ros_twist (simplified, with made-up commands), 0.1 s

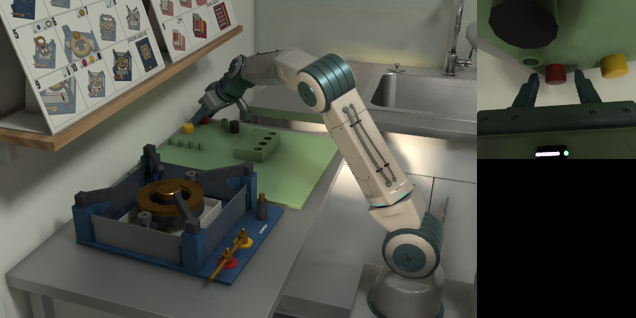R 673 -325 28, 65 -23 -72, 33 94 0, 52. Base. Camera 58 1060 623, 31 -85 -43, -94 -34 -1

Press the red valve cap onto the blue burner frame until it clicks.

twist: {linear: {x: 0.000, y: 0.001, z: -0.004}, angular: {x: -0.07, y: -0.06, z: 0.00}}
gripper: {position: 0.012}
cmd_vel: {linear: {x: 0.000, y: 0.000}, angular: {z: 0.00}}
